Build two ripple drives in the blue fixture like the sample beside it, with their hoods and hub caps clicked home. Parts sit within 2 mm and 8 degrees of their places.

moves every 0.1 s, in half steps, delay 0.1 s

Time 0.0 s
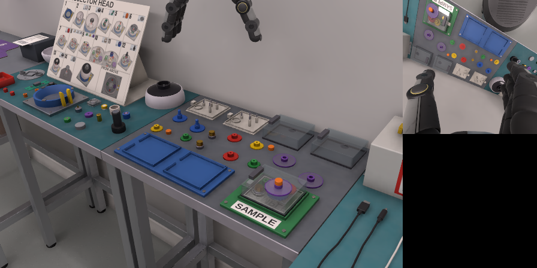C531 R504565457500600500404500529152t500408676i530590678m500590678r470590678e434427396

hold
Ri500503499r500503499
Ri500513494r500513494
Ri500520490r500520490
Ri500528483r500528483
Ri500521485r500521485
Ri500511491r500511491
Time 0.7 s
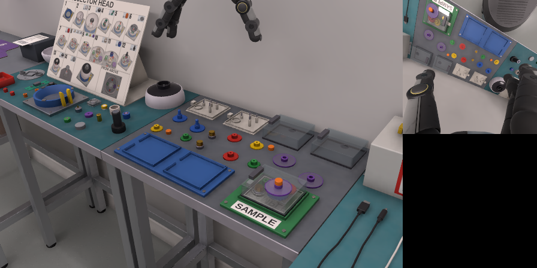C531 R504565457500600500404500529152t500407676i530616665m500590678r470616665e434427396

Ri500505496r500505496
hold
Ri500507494r500507494
R505500504t500504500m500497500
R514500514t500507500m500493500
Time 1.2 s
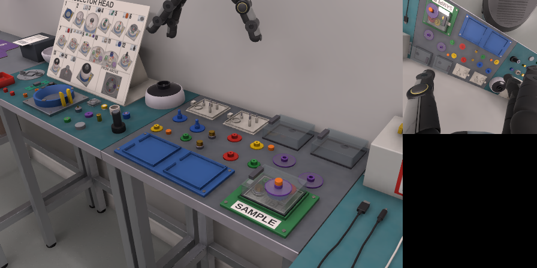C531 R504565457500600500404500529152t500408676i530623659m500590678r470623659e434427396

R528500526500498500500t500510500m500490500
R539500537t500510499m500490499
R547500545499498502500t500510499m500490499
R549500545501496503500t500508500m500490500
R549508545t500506500m500490500
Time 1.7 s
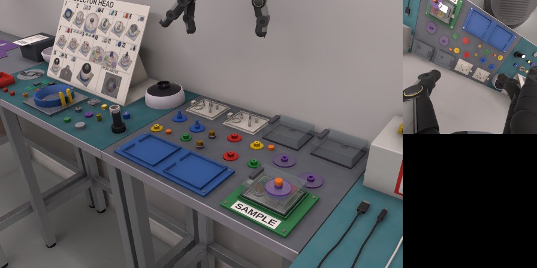C531 R513565465499600500404499527129t500422676i530625657m500574678r470625657e440431400

R544518541502496501500t500506500m500489500
R537534536t500507500m500489500
R532546532500496500500t500508500m500489500
R525556523500496500500t500508499m500489500
R519560518502496501500t500508499m500488500
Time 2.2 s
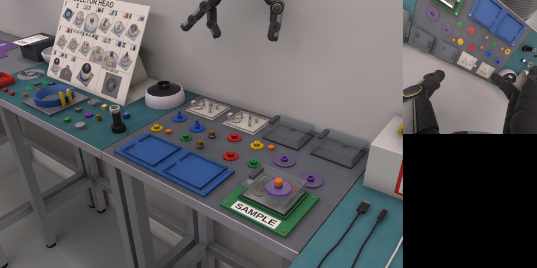C531 R523572474497600500403498524103t500432676i530625657m500558678r470625657e452442406

R514564514502496501500t500508500m500488500
R513564512502496501500t500509500m500488500
R510564508502496501500t500510500m500489500
R508564507502496501500t500510500m500489500
R507564505500496500500t500509500m500489500
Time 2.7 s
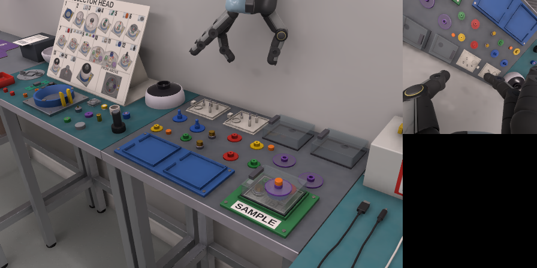C531 R526587477496600501402496521077t500442676i530625657m500542678r470625657e461452410

R504566506500496500500t500510500m500488500
R502566505502496501500t500511500m500488500
R503566503502496501500t500512500m500488500
R504566501500496500500t500512500m500494500
R501566503500496500500t500512500m500495500
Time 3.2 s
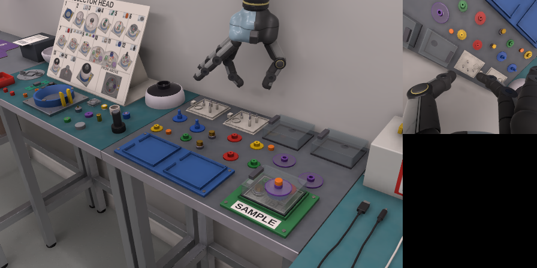C531 R528605479495600501402495517041t500458676i530625657m500523678r470625657e468462413

R501566503502496501500t500512500m500496500
R500566500t500512500
R503556499500498500500t500512500
R500542500t500504499i500499501m500492498r500499501
R500524500t500513495i500496503m500478491r500496503
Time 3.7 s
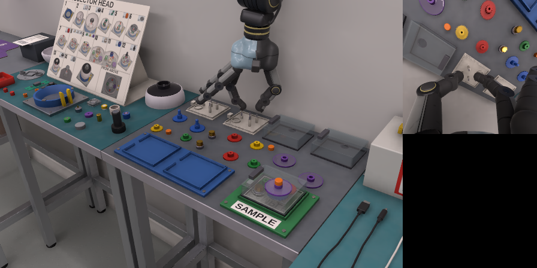C531 R528621479494600501401494514020t500475676i530625657m500518678r470625657e474473416

R498510499t500502500i500500499m500501500r500500499
R500502500t500504500i500501499m500501500r500501499
Rt500498502m500513504
Ri500501499m500507502r500501499
Rt500499501
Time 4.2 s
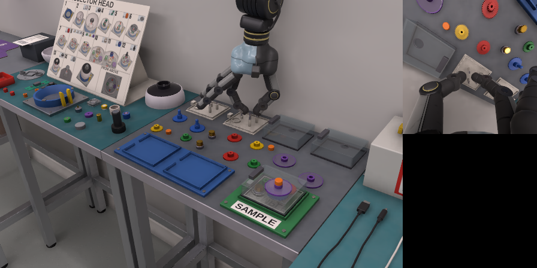C531 R528624479494600501401494514012t500480675i530625657m500515677r470625657e474475417

R497508501m500502501
R497518501
R497530501
R498532499
R498528499
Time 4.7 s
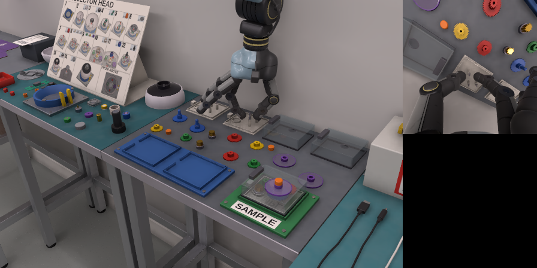C531 R527628479494600501401494514016t500479676i530624657m500518678r470624657e475477418

R500516500
hold
R500502500
hold
hold
hold
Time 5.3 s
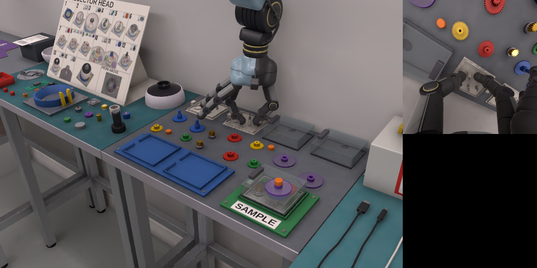C531 R527631479494600501401494514016t500479676i530624657m500518678r470624657e476480419

Rt500504500m500496500
Rt500505500m500495500
Rt500505500m500495500
Rt500505500m500495500
Rt500505500m500495500
Rt500501500m500498500
Rt500505498i500498502m500492497r500498502
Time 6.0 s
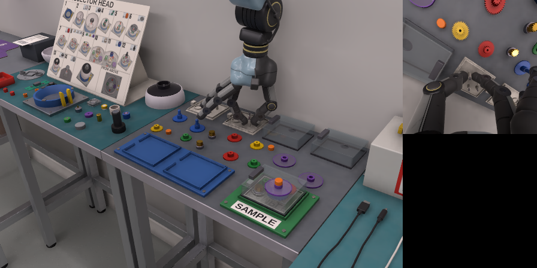C531 R527631479494600501401494514005t500485676i530624657m500513679r470624657e476479419

Rt500510496i500495504m500485493r500495504
Rt500513494i500493506m500480490r500493506
Ri500492506r500492506
Rt500514494i500492506m500480491r500492506
Ri500492506r500492506
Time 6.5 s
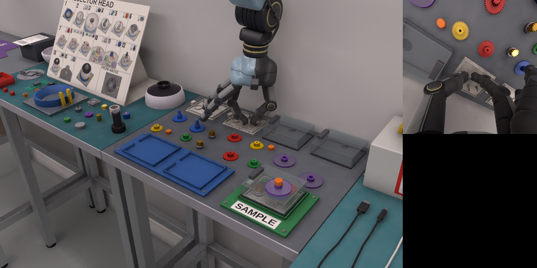C531 R527631479494600501401494514002t500486676i530616663m500511678r470616663e476479419

Ri500492505r500492505
Ri500492505r500492505
Ri500492505r500492505
R500496500i500492505r500492505
R500488500i500492504r500492504
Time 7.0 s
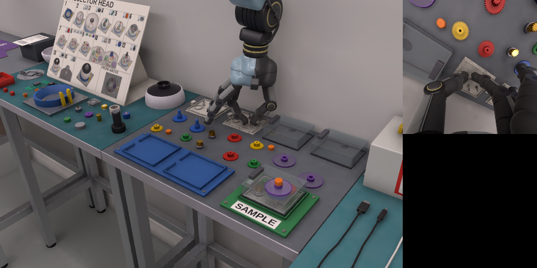C531 R527631479494600501401494514002t500486676i530604671m500511678r470604671e476479419

R496478494i500492504r500492504
R485470477
R472466457
R456474431
R444484413
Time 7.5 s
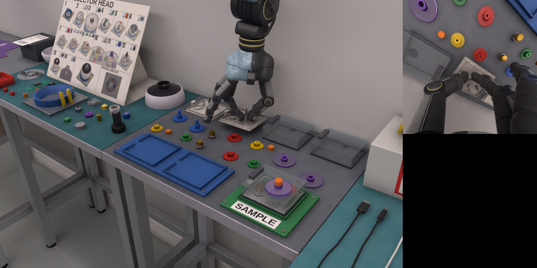C531 R525626475494600501401494514002t500486676i530596676m500511678r470596676e474473415

R438494402499498502500
R439498400
R439500400
R436500401501500503500
R437498399
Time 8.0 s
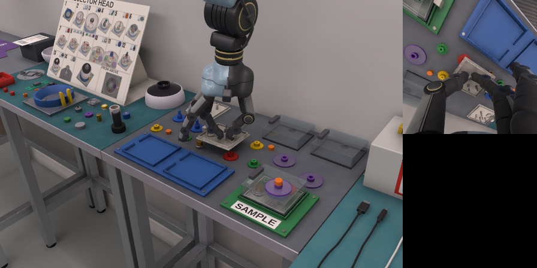C531 R508624449494600501401494514002t500486676i530595676m500511678r470595676e469460403

R440500403499498502500
R448500415
R456500433
R468498451
R480498468
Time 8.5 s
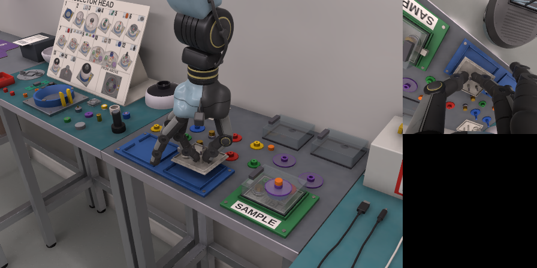C531 R495624428494600502401494512002t500486676i530595676m500511678r470595676e463451391

R491500486
R497502497499500502500
hold
hold
hold
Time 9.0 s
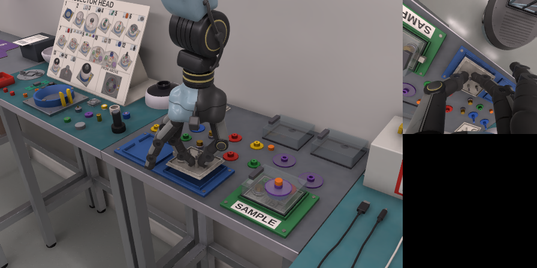C531 R493624425493600501401493513002t500486676i530595676m500511678r470595676e463450389

R500500500504500501500
R501504498508500501500
R500506496512500503500
R498508499514500501500
R500510500510500502500
R500512500506500500500
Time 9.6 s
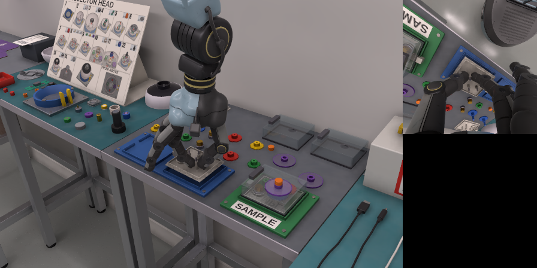C531 R493625425492599508401491512002t500486676i530595676m500511678r470595676e465452381

R499510502
R498508499
R501506498
R501506498
R501504498
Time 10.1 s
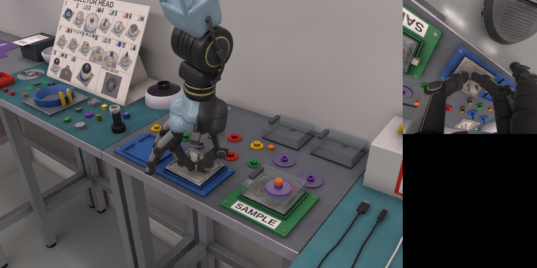C531 R493628425491599511401490512002t500486676i530595676m500511678r470595676e466455379

R500502496
R500502496498500499500
R501504498494500500500
R499504502492500499500
R499504502492500499500
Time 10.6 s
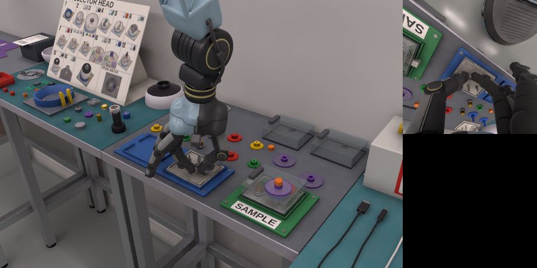C531 R493628424492599509401491512002t500486675i530595676m500512678r470595676e467455380

R499504502494500500500
R501504503
hold
hold
R499500502t500509496i500499500m500484493r500499500
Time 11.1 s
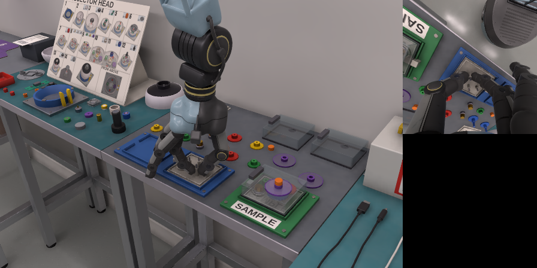C531 R493629424492600505401491512002t500487675i530595676m500512678r470595676e467455386

Rt500503499i500499500m500494498r500499500
Rt500499500i500501500m500501500r500501500
R500500500i500501500r500501500
Rt500499500
R500498500m500501500
R500484500t500497500m500502500
R500470500t500494500i500509495m500505500r500509495
R498460499i500517491r500517491
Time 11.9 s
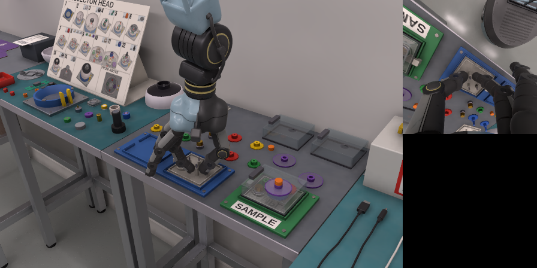C531 R493627425492600505401491512009t500483676i530596676m500515678r470596676e466454386

R498464499t500497500i500520488r500520488
R500476500i500516489r500516489
Ri500512491r500512491
Ri500508493r500508493
Ri500505495r500505495
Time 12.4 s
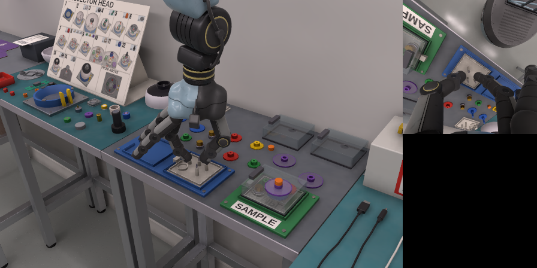C531 R493621425492600505401491512016t500479676i530621660m500519679r470621660e462449383

hold
R500496500i500502498r500502498
R499488502498502499500
R491486507498508499500
R479490515498518499500
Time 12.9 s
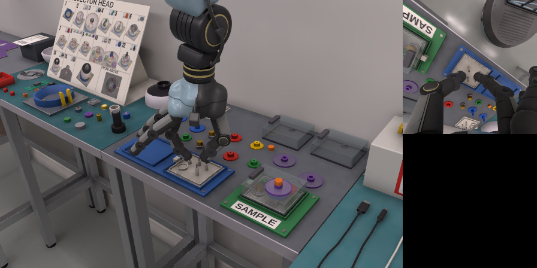C531 R493620425492600504401492513016t500479676i530624657m500519679r470624657e461449383

R465498527499534502500
R454500540499552502500
R451500552497566501500
R458498561496576500500
R473500569497582503500
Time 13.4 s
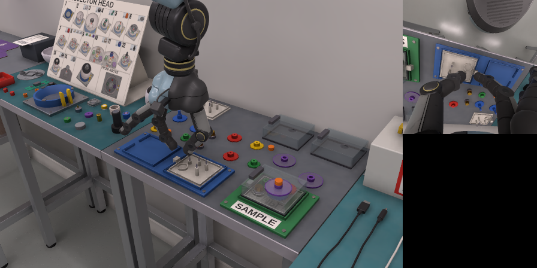C531 R483619434494600506415492552016t500479676i530624657m500519678r470624657e457444395

R489500571499586504500
R500500569499586504500
R509498568499586504500
R516500567498588506500
R520500562500588506500
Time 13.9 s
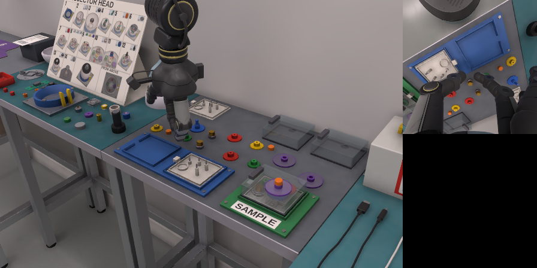C531 R482619450496600508467491594016t500479676i530624657m500519679r470624657e451444415

R523500561500588504500
R524500559501588503500e475510568
R523500561503588503500e473512569
R523500561503588503500e474512565
R523498561503588503500e472514564
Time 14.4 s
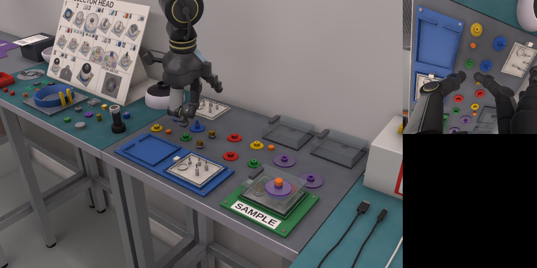C531 R488619467499599511551491586016t500479676i530624657m500519679r470624657e445446432

R522500563503588503500e469516567
R523502565505586504500e464520569
R525500566506586502500e460522574
R526498569504584501500e454526577
R525500572504582500500e450530581
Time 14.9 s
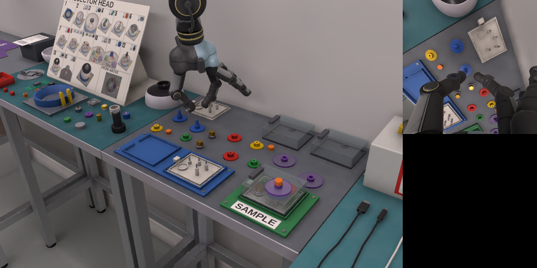C531 R494619482504599513594492532016t500479676i530624657m500519679r470624657e437451450

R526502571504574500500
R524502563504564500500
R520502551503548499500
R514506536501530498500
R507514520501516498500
